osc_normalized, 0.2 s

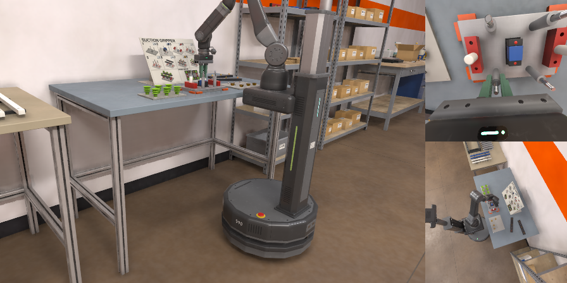R 451 154 920, 0 0 -100, 1 100 0, 17. Base. Camera -880 1415 1153, 66 -68 -33, -70 -71 5

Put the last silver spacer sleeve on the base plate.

[0.005, -0.001, -0.006, 0.000, 0.000, 0.000, -0.03, 0.000, 0.000, 0.000]
